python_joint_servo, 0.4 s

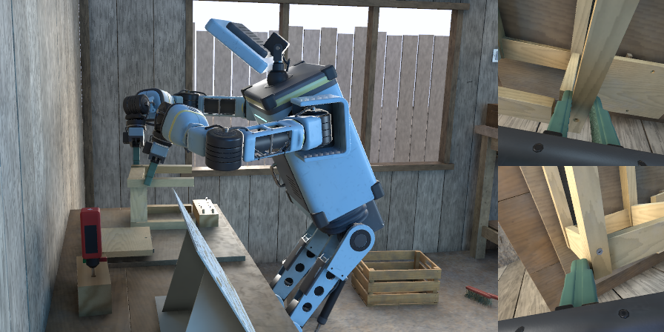R joints 114 33 -84 88 -82 78 58, 562 -103 971, 3 33 -94, 6 94 33, 0. L joints 109 34 -78 109 70 -92 -112, 533 121 975, 33 -4 -94, 8 100 -1, 23. Torso joints 416. Base. Camera 614 1930 1405, -21 -96 -21, -98 21 2
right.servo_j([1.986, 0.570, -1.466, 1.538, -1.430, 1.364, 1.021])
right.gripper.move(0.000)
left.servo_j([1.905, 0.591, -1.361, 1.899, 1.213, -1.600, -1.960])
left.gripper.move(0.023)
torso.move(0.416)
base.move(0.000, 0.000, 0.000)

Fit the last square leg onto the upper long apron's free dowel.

right.servo_j([1.984, 0.573, -1.464, 1.542, -1.432, 1.359, 1.025])
left.servo_j([1.902, 0.583, -1.364, 1.897, 1.208, -1.599, -1.953])
left.gripper.move(0.012)
